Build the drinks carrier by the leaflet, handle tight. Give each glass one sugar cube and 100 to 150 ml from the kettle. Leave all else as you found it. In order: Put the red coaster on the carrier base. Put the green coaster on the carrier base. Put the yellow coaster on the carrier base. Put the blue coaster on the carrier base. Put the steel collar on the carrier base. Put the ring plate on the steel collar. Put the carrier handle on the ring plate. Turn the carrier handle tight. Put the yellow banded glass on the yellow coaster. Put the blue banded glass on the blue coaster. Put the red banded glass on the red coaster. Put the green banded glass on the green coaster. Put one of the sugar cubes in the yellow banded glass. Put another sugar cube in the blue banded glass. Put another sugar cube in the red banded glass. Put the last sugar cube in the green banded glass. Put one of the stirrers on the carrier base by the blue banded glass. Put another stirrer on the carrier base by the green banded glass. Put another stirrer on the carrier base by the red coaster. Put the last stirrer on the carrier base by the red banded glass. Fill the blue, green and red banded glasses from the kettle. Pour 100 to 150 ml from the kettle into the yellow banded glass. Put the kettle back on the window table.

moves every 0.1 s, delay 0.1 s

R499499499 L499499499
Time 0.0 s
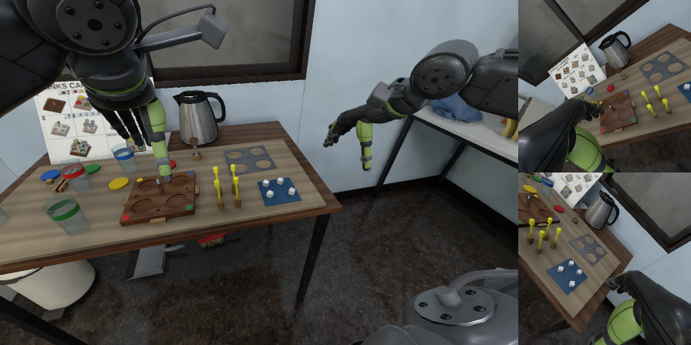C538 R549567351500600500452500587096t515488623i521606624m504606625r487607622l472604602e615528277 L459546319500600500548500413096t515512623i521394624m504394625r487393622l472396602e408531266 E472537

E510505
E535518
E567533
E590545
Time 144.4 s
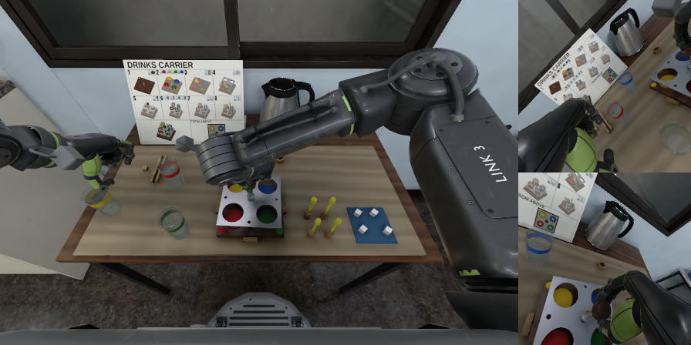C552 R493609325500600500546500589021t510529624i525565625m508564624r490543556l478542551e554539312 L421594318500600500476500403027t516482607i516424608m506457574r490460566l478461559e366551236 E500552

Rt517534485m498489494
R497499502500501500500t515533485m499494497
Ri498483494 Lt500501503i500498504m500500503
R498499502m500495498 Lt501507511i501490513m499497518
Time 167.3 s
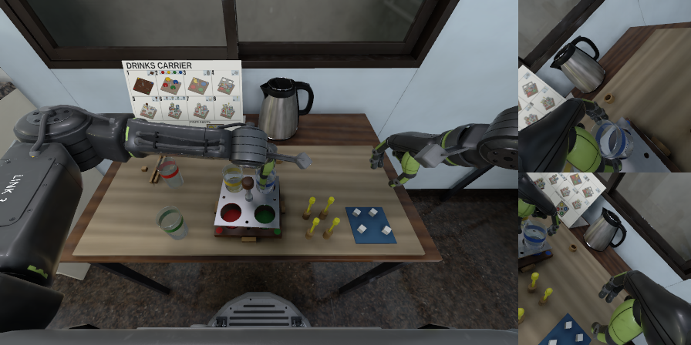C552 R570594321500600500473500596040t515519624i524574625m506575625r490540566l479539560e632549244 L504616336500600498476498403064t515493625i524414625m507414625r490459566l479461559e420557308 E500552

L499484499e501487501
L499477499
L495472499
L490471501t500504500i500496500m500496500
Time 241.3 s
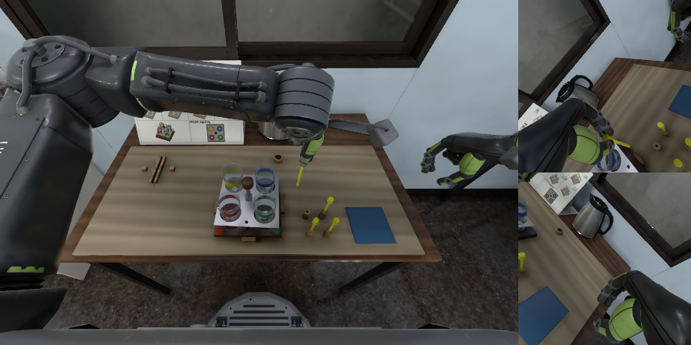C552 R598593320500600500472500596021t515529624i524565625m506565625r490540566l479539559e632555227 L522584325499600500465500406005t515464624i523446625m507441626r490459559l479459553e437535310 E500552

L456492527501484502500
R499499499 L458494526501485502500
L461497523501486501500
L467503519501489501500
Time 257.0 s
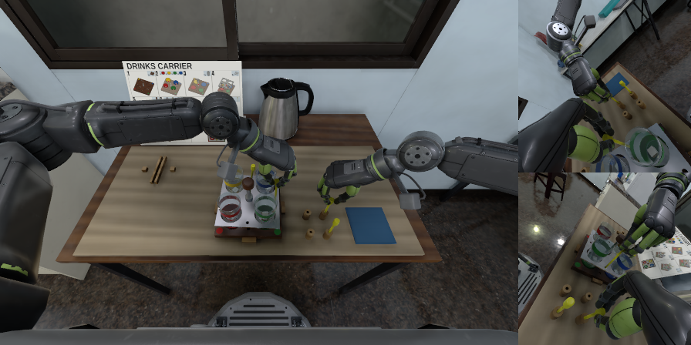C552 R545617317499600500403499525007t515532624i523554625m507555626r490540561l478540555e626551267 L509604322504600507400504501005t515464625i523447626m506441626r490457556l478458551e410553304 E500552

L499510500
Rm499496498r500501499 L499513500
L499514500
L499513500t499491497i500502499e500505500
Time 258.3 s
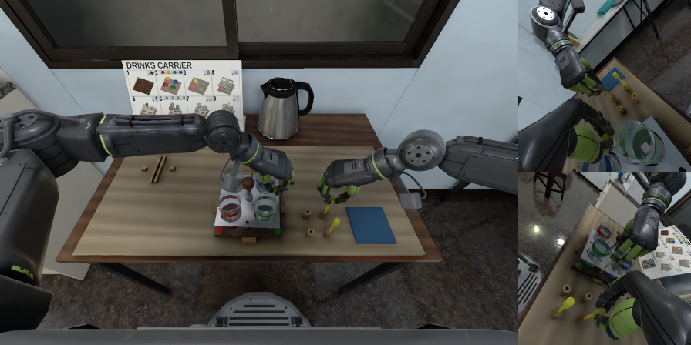C552 R545617317499600500403499525007t515532624i523553625m506555625r490542559l478540553e626551267 L509614323504600507400504501005t515464625i524447625m506441626r490457556l478458551e410557304 E500552

R499484499e499493500 L499495499t500501500i500499500m500499500
R499478499e500490498 L499490499t500503500i500496500m500497500
R499472499 L499483499t500505500i500494500m500495500
R499467499 L497478498t500506500i500490500m500494500r500501502l501502502
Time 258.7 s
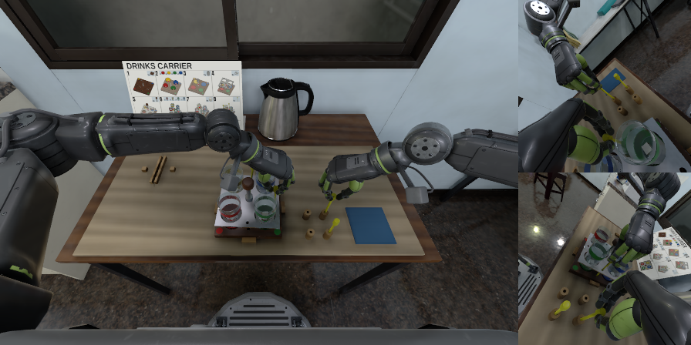C552 R545611317499600500403499525007t514532624i523553624m506555625r490542559l478540553e626548266 L509612323504600507400504501008t515466625i524445625m507439626r490457556l478458551e410556304 E500552

R497464499 L492472499500497499500t500503500i500493500m500498500r500502506l500501503
R494465499 L484473498500493499500r500501505l500501504
R486468501500498499500 L473477498500489500500r500501503l500501503e477484487
R477472502 L464483497499486500500m500501500r500500502l501502504e470486481
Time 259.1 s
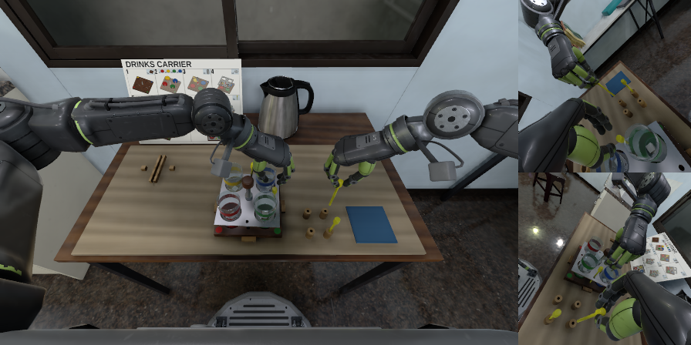C552 R544595317499600500403499525007t514532624i523553624m506555625r490542559l478540553e626544265 L506601322504600507400505496019t515470625i524436625m507436626r490459561l478459554e406551302 E500552

R466476504499497500500 L455490498498482500500r500500502e461490473
R458481504499496501500 L449496496498479500500r500500502l501501503e460495467
R451482505500495501500 L447496496499478500500r500500502e460496462
R448483505500495500500 L447496496498477500500r500500502
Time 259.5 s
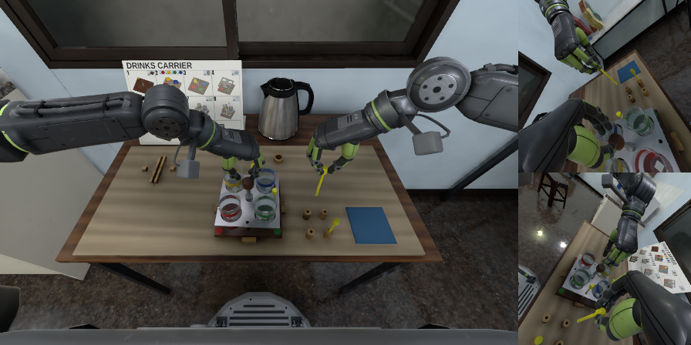C552 R531586319499600499402500520007t514532624i523553624m506555625r490542559l478540553e619537276 L487597321503600506405504470019t515470625i524436625m507436626r490459563l479461558e390547290 E500552

R447484504500495500500 L447497497498477500500
R448485505500496501500t500506499m500495498 L448497497498478500500r500501501
R449485505500496501500e458487530 L448497496498478501500
R448485505500495501500m500495497e454485527 L448496496498478501500
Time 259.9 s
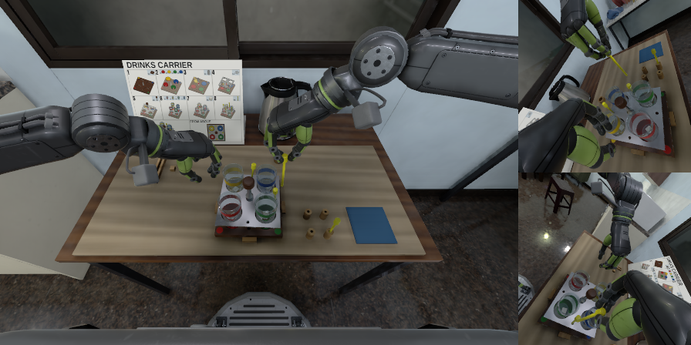C552 R509579321500600499401500513007t514532624i523553624m506555625r490542559l478540553e603531293 L464596320502600504421504439019t515470625i524436625m507436626r490459565l479461559e375548271 E500552

R449485505500495501500 L448497496499478500500
R450485505500495501500t499507498l500501499 L448497497499478500500
R455489504500496501500r500501499 L450497497498478501500
R463496503500497500500t499508497m500494497r500501498l500501498e463497511 L453496497498479501500
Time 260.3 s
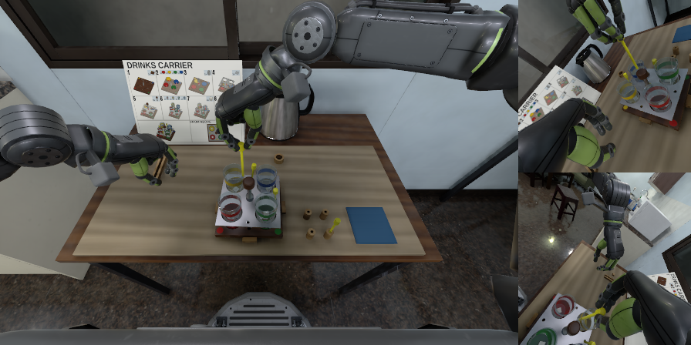C552 R486573324499600498400499505006t515533624i523553624m506555625r490542559l478541553e582526303 L441595319501600503446503416019t515470625i524436625m507436626r490460566l479461559e367550250 E500552

R474504503501498501500t499508498 L461497497499483500500
R482511502501498501500r499501498 L470497498499487500500
R492519500t499506498m500495497 L481498498499491501500
R498526500t499505498m500496498r499500500l501500501 L489498499499495501500
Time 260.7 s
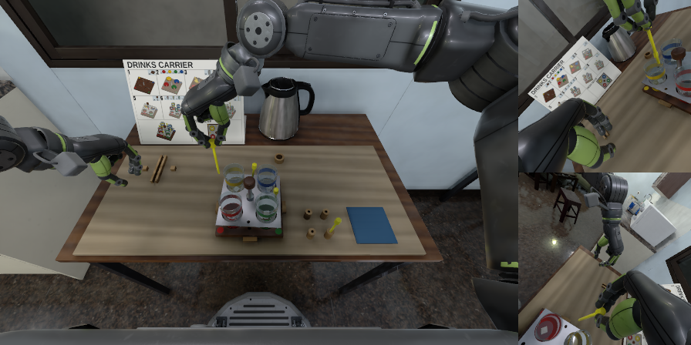C552 R473575325499600498400499501006t515533624i523553624m506555625r490543557l478542551e570527308 L423594318501600500471501404019t515470625i524436625m507436626r490460566l479461559e366551236 E500552

R501528500r500499501l501499501
R501528499t499505499r500499502e499510503 L500499499500499500500
R501527498l500499501
R501526498
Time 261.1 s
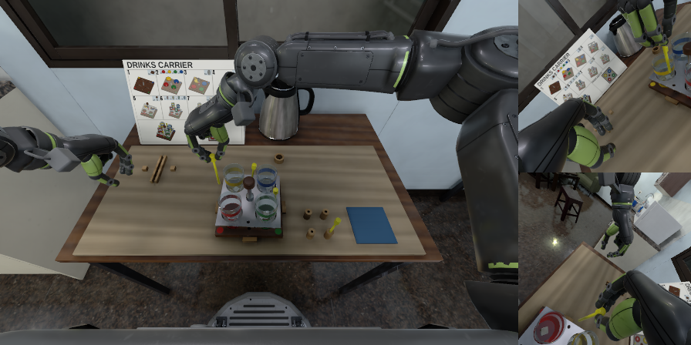C552 R472587325499600498400499501007t515533624i523553624m507555625r490542557l478541552e569532309 L420593318501600500475500403019t515470625i524436625m507436626r490460566l479461559e365551234 E500552

R501523499
R501518499
R501512499
R501507499
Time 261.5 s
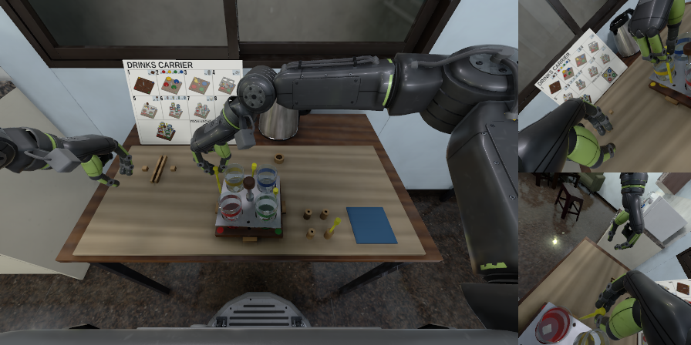C552 R472597325499600498400499501007t515532624i523553624m507555625r490542558l478541553e569538310 L420594318501600500476500403019t515470625i524436625m507436626r490460566l479461559e366551234 E500552

hold
hold
hold
hold
hold
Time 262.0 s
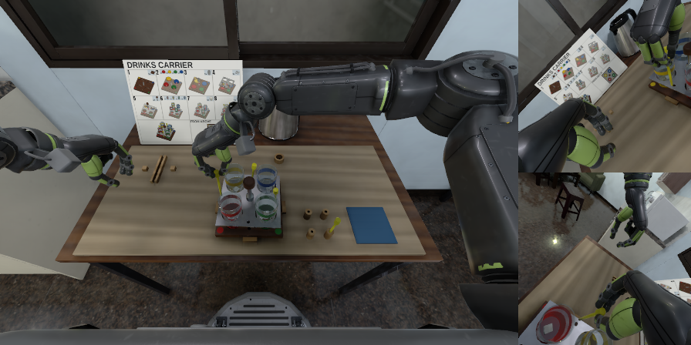C552 R472599325499600498400499501007t515532624i523553624m507555625r490542558l478541553e569539311 L420594318501600500476500403019t515470625i524436625m507436626r490460566l479461559e366551234 E500552

R503499499 L502498499
hold
L502499499
hold
hold
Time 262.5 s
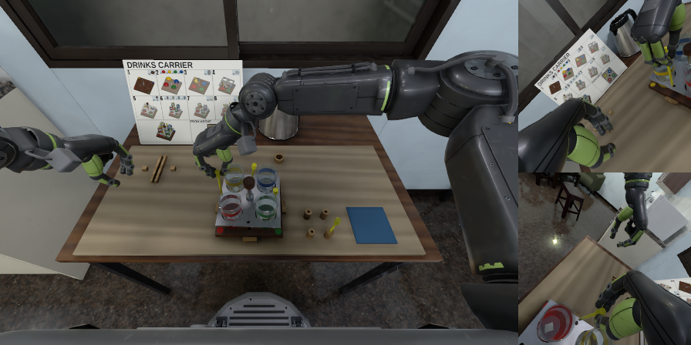C552 R472600325499600498400499501007t515532624i523553624m507555625r490542558l478541553e569539310 L420594318501600500476500403019t515470625i524436625m507436626r490460566l479461559e365551235 E500552

R502500499
R503501498500500499500
R503502498501500498500
R502504499501500498500
R502505499e498498500
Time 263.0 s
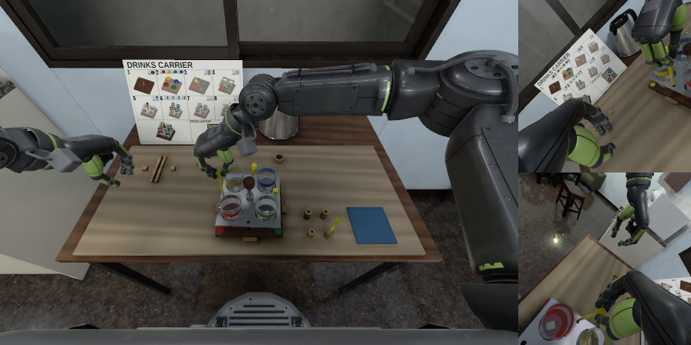C552 R473600325500600499400500501007t515532624i523553624m507555625r490542558l478541553e569538310 L420594318501600500476500403019t515470625i524436625m507436626r490460566l479461559e366551235 E500552

R502506498
R501504498
R501504499
hold
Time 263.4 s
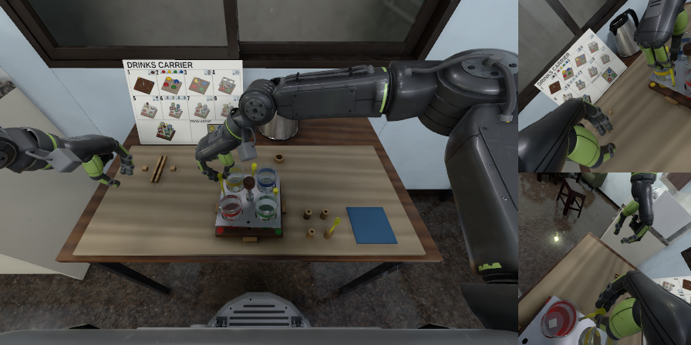C552 R473603325501600499400501501007t515532624i523553624m507555625r490542558l478541553e569538311 L420594318501600500476500403019t515470625i524436625m507436626r490460566l479461559e366551235 E500552

hold
Rt500506498i500500501
hold
R501499499
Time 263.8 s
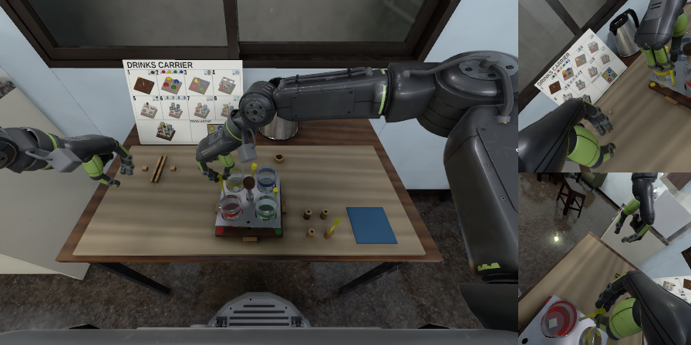C552 R473604325501600499400501501007t515533624i524553625m507555625r490542558l478541553e569539311 L420594318501600500476500403019t515470625i524436625m507436626r490460566l479461559e366551235 E500552

R501501499
R501505499
R501510499
R501513499
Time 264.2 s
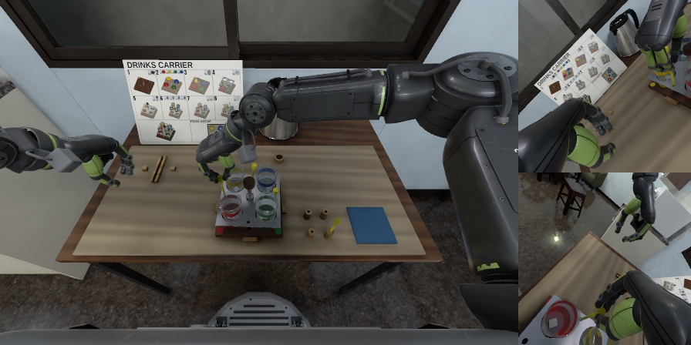C552 R473605325501600499400501501007t515533624i524554626m507555625r490542558l478541553e568540311 L420594318501600500476500403019t515470625i524436625m507436626r490460566l479461559e366551235 E500552

R501514498
R501513498
R501510499
R501507499
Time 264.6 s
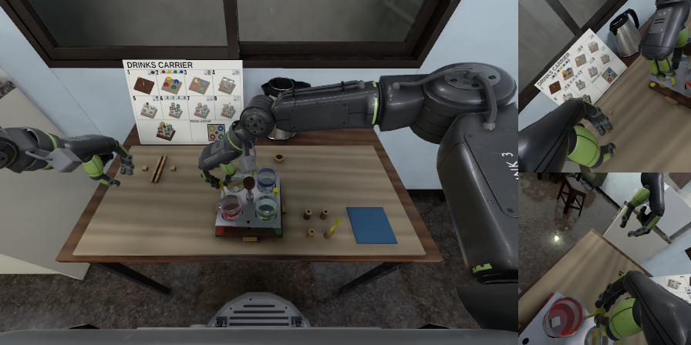C552 R473611325501600499400501501007t515533624i524554626m507555625r490542558l478541553e568543311 L420594318501600500476500403019t515470625i524436625m507436626r490460566l479461559e366551235 E500552

R501504499
R501502499
hold
hold
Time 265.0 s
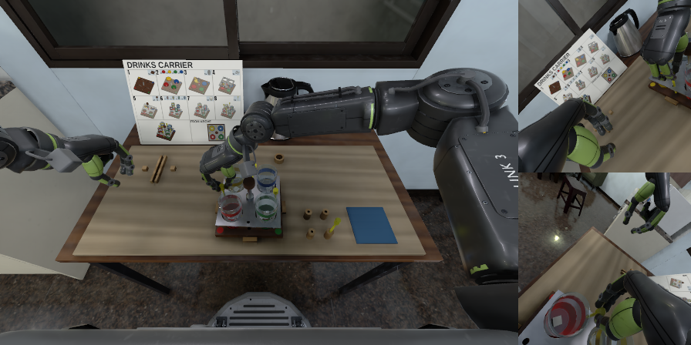C552 R473614325501600499400501501007t515533624i524554626m507555625r490542558l478541553e568545312 L420594318501600500476500403019t515470625i524436625m507436626r490460566l479461559e366551235 E500552

Rt500504499i500499499m499497499
Rt500501500i500499500m500499500
Rt500499500i500501500m500501500
Rt500497500i500504500m501503500
Rt500496500i500505500m500505500
hold
Rt500499500i500507500m500505500r500500502l500500502
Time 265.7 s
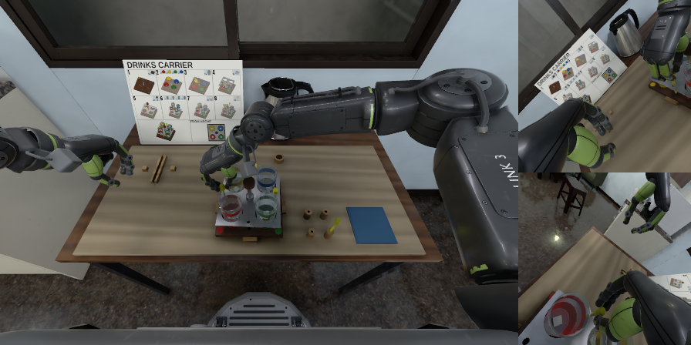C552 R473614325501600499400501501013t515530624i524557625m507558625r490542558l478541553e568545312 L420594318501600500476500403019t515470625i524436625m507436626r490460566l479461559e366551235 E500552

Rt500502500i500505500r500498503l501498503
R501498499r501497504l501498503
R501495499r501498504l501499503
R501490499r500500502e500491499
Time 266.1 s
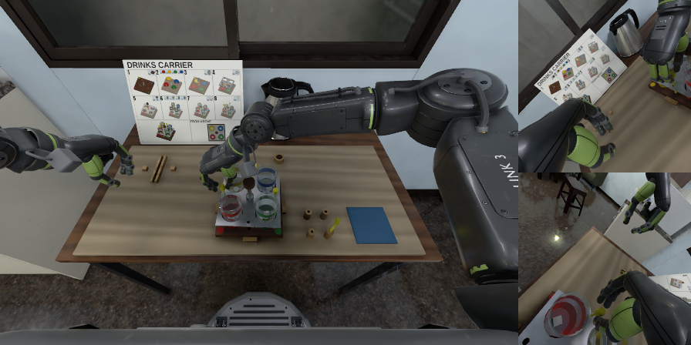C552 R473614325501600499400501501018t515530624i524563625m507563625r490540561l478539556e568545312 L420594318501600500476500403019t515470625i524436625m507436626r490460566l479461559e366551235 E500552

R502482499r500500502
R503476498t500496500i500504500m500504500r500500502l500500502
R509474497500499500500r500500502
R517475494500498500500
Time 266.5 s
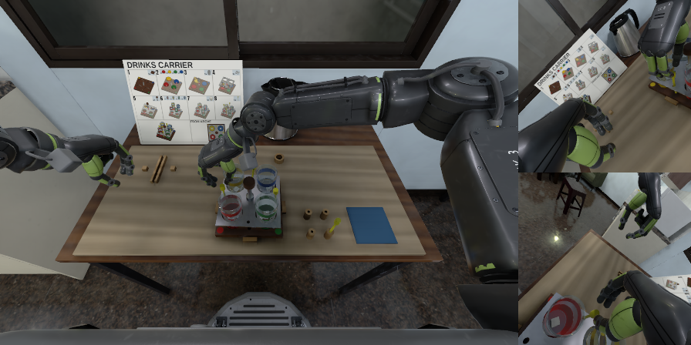C552 R474607325501600499400501501019t515530624i524564626m507564625r490539564l479539558e569540311 L420594318501600500476500403019t515470625i524436625m507436626r490460566l479461559e366551235 E500552

R528481491500497500500r500501501
R536490487500496500500e533495489
R545497485500495500500e540500485
R550502483500494500500e545506481
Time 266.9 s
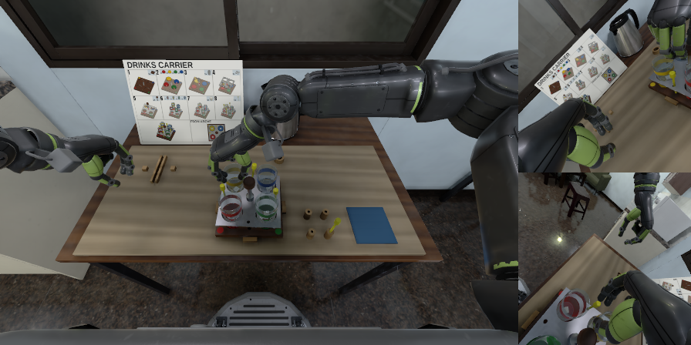C552 R484599321501600499400501497025t515527624i524567626m507567625r490540566l479539559e580537307 L420594318501600500476500403019t515470625i524436625m507436626r490460566l479461559e366551235 E500552

R552505482500494500500e547511477
R553505483500494500500e546512473
R553505483499494500500e544510469
R553506482499494500500e540510466
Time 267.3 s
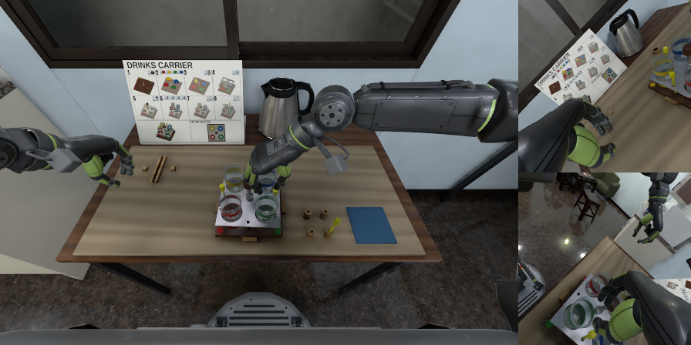C552 R507601315501600500401501488025t515527624i524567626m507567625r491540566l479539559e601541297 L420594318501600500476500403019t515470625i524436625m507436626r490460566l479461559e365551235 E500552

R553506482500494500500e540511461
R552505483500494500500e536511459
R549507484500494500500e530510460
R544509485499495500500
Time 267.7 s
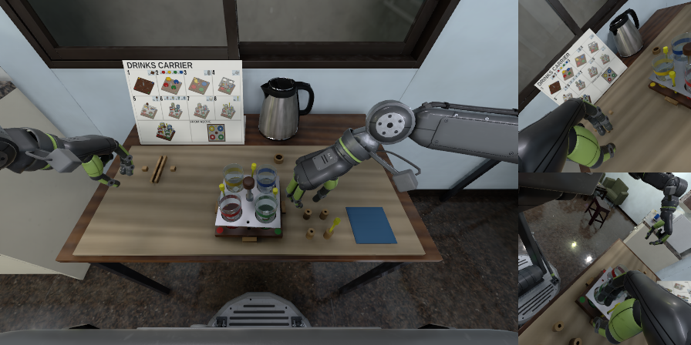C552 R529603308499600501402500479025t515527624i524567626m507567625r491540566l479539559e618545280 L420594318501600500476500403019t515470625i524436625m507436626r490460566l479461559e365551235 E500552

R535509488499496499500
R525508492500497499500
R514507496
R506506498
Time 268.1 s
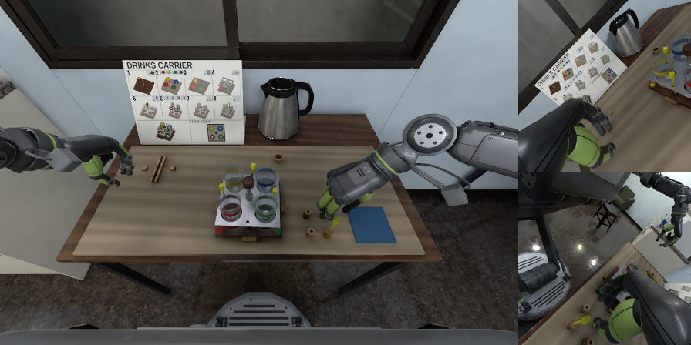C552 R544607303499600500404499473025t515527624i524567626m507567625r491540566l479539559e626549267 L420594318501600500476500403019t515470625i524436625m507436626r490460566l479461559e365551235 E500552

R502503499
hold
hold
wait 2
R500500500
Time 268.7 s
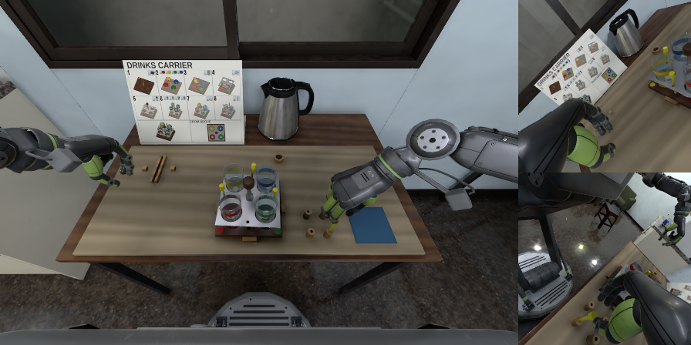C552 R546609302500600500404500473025t515527624i524567626m507567625r491540566l479539559e627550266 L420594318501600500476500403019t515470625i524436625m507436626r490460566l479461559e365551235 E500552

hold
R500500500
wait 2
R500502500
R501505500
R501509500
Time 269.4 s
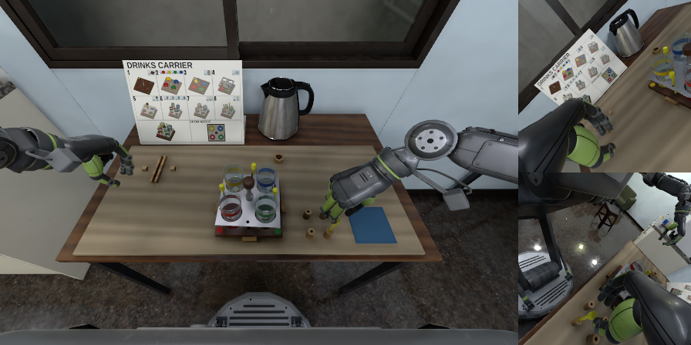C552 R546610303500600500404500473025t515527624i524567626m507567625r491540566l479539559e626550267 L420594318501600500476500403019t515470625i524436625m507436626r490460566l479461559e365551235 E500552

R501512500
R501513500
R501511499
R501507499
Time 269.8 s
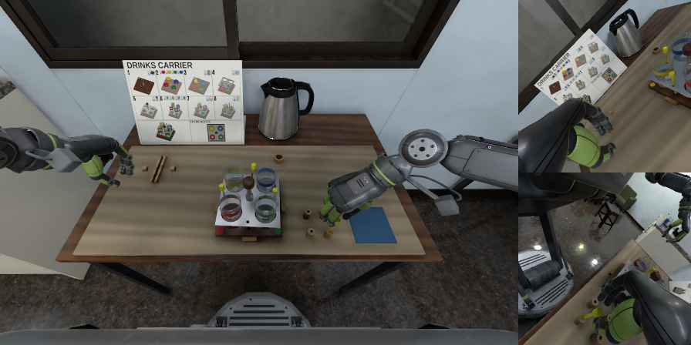C552 R546615303500600500404500473025t515527624i524567626m507567625r491540566l479539559e626552267 L420594318501600500476500403019t515470625i524436625m507436626r490460566l479461559e365551235 E500552

R500503500
R500501500
hold
hold
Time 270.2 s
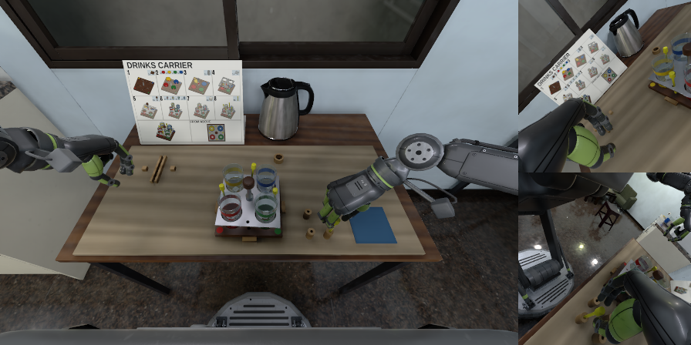C552 R546617303500600500404500473025t515527624i524567626m507567625r491540566l479539559e626552267 L420594318501600500476500403019t515470625i524436625m507436626r490460566l479461559e365551235 E500552

Rt500504500i500494500m500495500
hold
Rt500504500i500494500m500495500
Rt500503500i500494500m500495500
Rt500503500i500494500m500495500
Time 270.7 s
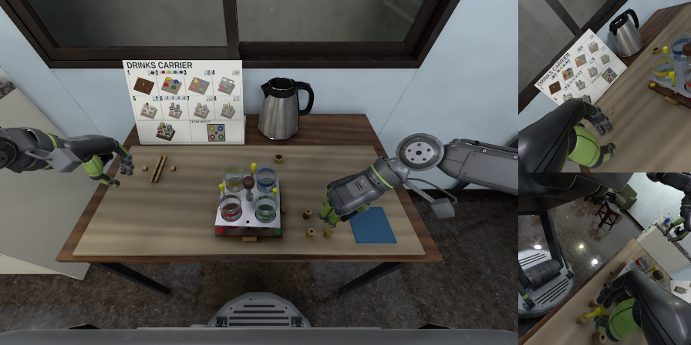C552 R546617303500600500404500473017t515530624i524561626m507562625r491540566l479539559e626552267 L420594318501600500476500403019t515470625i524436625m507436626r490460566l479461559e365551235 E500552

Rt500503500i500494499m500495500
Rt500504500i500494499m500495500
Rt500499500i500494500m499495500
Rt500503499i499499500m499499499
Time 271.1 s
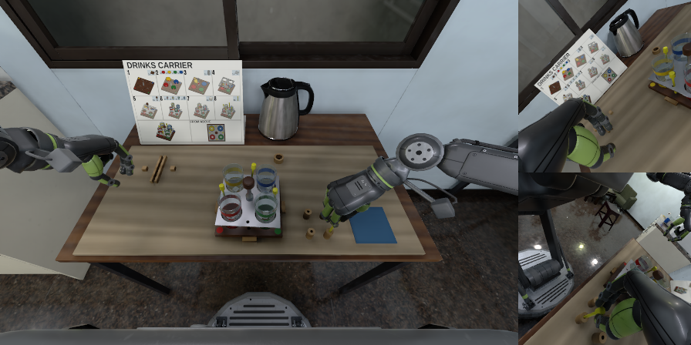C552 R546617303500600500404500473008t515533624i524555625m507557626r491540566l479539559e626552267 L420594318501600500476500403019t515470625i524436625m507436626r490460566l479461559e365551235 E500552

Rt501508497i499499498m499498498r500500498l500501499
Rt501511497r500500497l501500497
Ri499497499m500497499l501501497
Rt500507499m500496499r500500497
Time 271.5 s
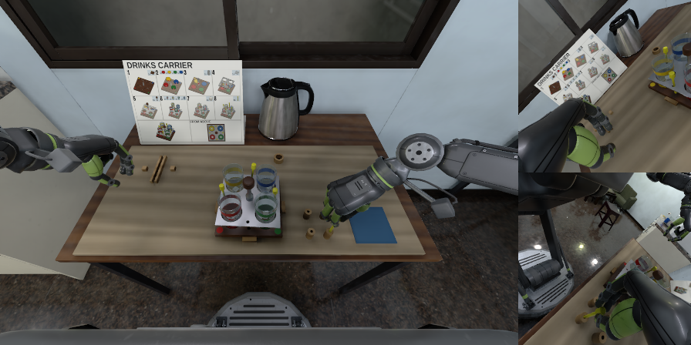C552 R546617303500600500404500473006t515534624i524555625m506556625r491540564l479539558e626552267 L420594318501600500476500403019t515470625i524436625m507436626r490460566l479461559e365551235 E500552

Ri499495498m500495498r499500497l501500498
Ri499495498l500500498
Rm500496498r500500497l500500498
R500499499
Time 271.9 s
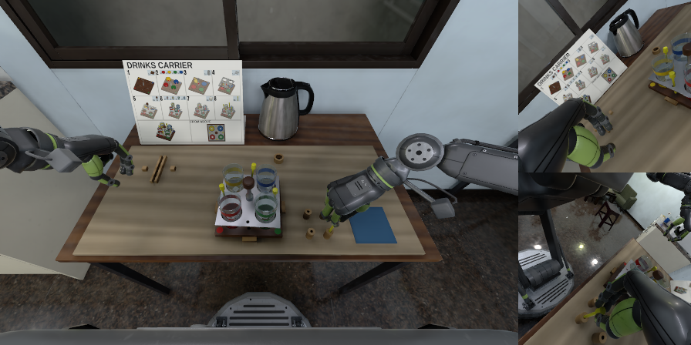C552 R546617303500600500404500473006t515534624i524554625m506556625r490540561l479540555e626552267 L420594318501600500476500403019t515470625i524436625m507436626r490460566l479461559e365551235 E500552

R500496499i499497499r500501497l500501498
R500492499
R500486499
R500480499r500501498l500501498e500491498
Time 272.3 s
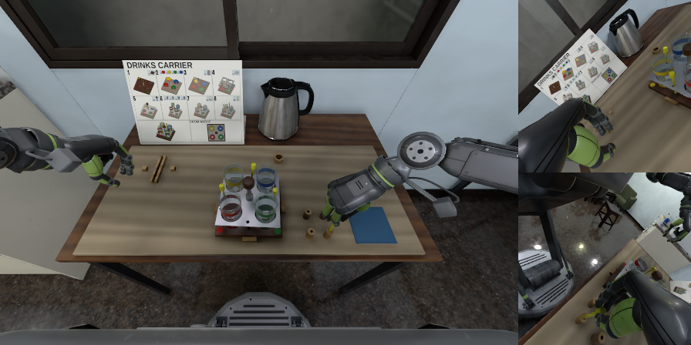C552 R546615303500600500404500473006t515534624i524554625m506556625r490541558l479541553e626552267 L420594318501600500476500403019t515470625i524436625m507436626r490460566l479461559e365551235 E500552

R499474500500498500500
R496470500500497500500
R489470500499493500500r499502499
R482471501499488500500
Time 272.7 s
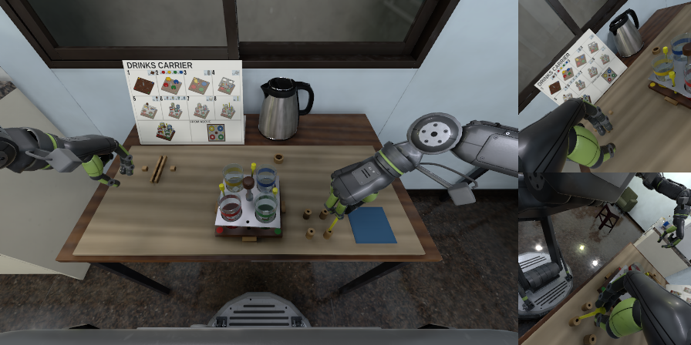C552 R545605303500600500404500471006t515534624i524554625m506556625r490542556l478542551e626548267 L420594318501600500476500403019t515470625i524436625m507436626r490460566l479461559e365551235 E500552

R473474502500483500500
R467478502500479500500 L500499500
R462480502500475500500e463486546
R459481502500473500500e456484546
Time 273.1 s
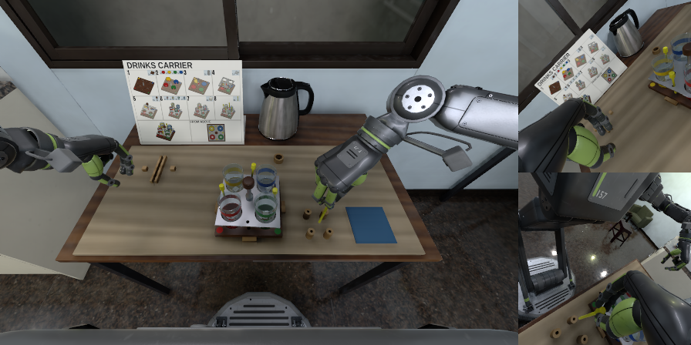C552 R534594303500600500414500448006t515534624i524554625m506556625r490543556l478542551e617544281 L420594318500600500476500403019t515470625i524436625m507436626r490460566l479461559e365551235 E500552

R457481502500472500500
R458481502500473500500
R458481501500473500500
R459481501500473500500e440489528
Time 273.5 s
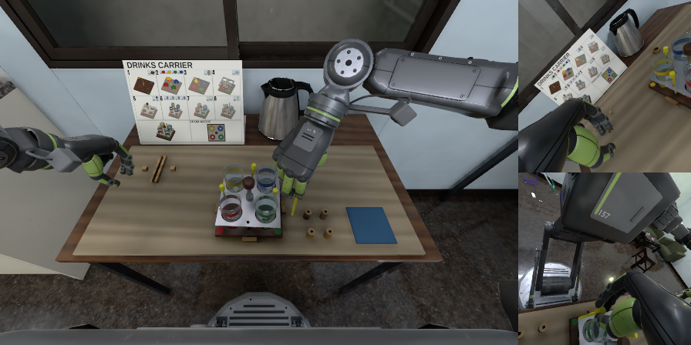C552 R516585304500600500443500418006t515534624i524554625m506556625r490543556l478542551e596538300 L420594318500600500476500403019t515470625i524436625m507436626r490460566l479461559e365551235 E500552

R460483501500473500500e438489522
R463485501500475500500e440493516
R469492500500479500500e449497510
R476500500501484500500
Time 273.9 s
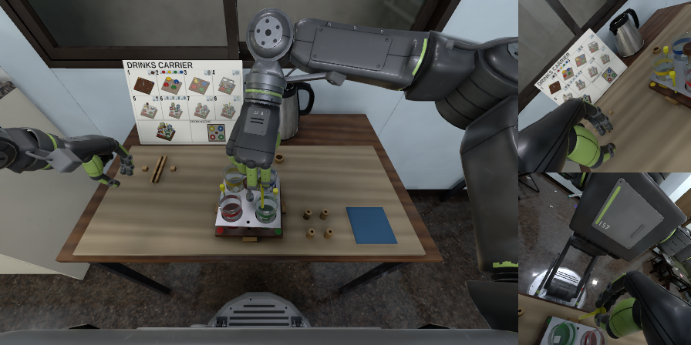C552 R498578305501600499480499402006t515534624i524554625m506556625r490543556l478542551e570534309 L420594318501600500476500403019t515470625i524436625m507436626r490460566l479461559e366551235 E500552

R485509500501489500500
R493517500500494500500
R498523500500497500500t500508497
R500526499
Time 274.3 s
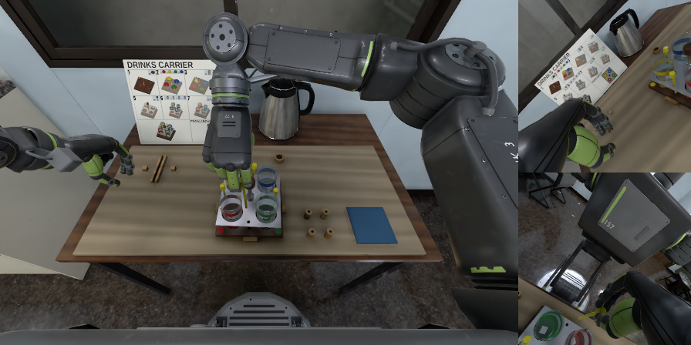C552 R491582306502600499498499400006t515534624i524554625m506556625r490543556l478542551e558537312 L420593318501600500476500403019t515470625i524436625m507436626r490460566l479461559e366551235 E500552

R501526499e499512502
R501525499e501509501
R501521499
R501517499
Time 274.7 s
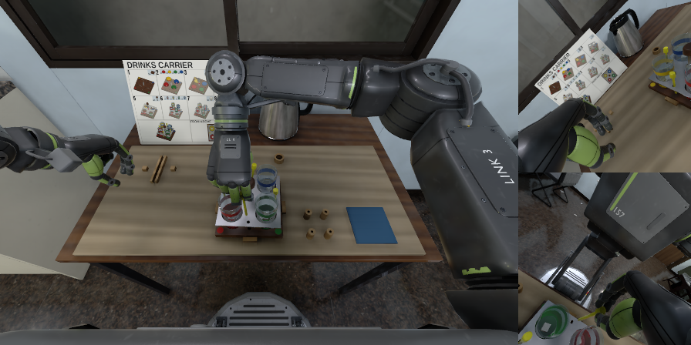C552 R490594306502600500499500400006t515534624i524554625m506556625r490543556l478542551e557542312 L420594318501600500476500403019t515470625i524436625m507436626r490460566l479461559e366551235 E500552

R501511499
R501507499
hold
hold
